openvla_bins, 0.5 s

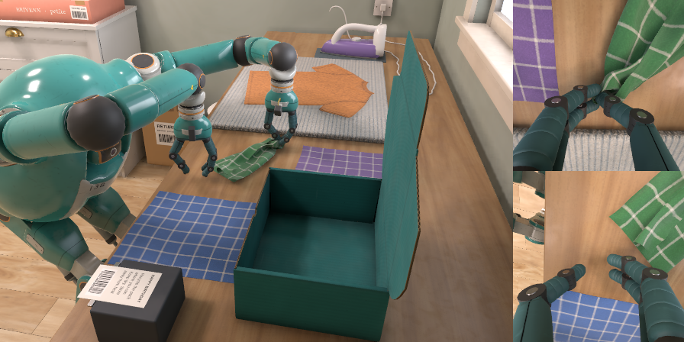R -152 -7 1130, 0 85 53, 100 -4 6, 29, tips 0 -26 144, 12 19 148, -12 22 148. L 68 -93 1270, 0 85 53, -97 -12 19, 0, tips 0 5 146, 12 -5 147, -12 -5 147. Base. Camera 1382, 0 -85 -53

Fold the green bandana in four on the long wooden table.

139 112 142 128 74 95 78 128 130 129 128 130 127 128 129 127 128 128 128 128 128 128 1 128 128 128 128 128 128 128 128 128 128 128 128
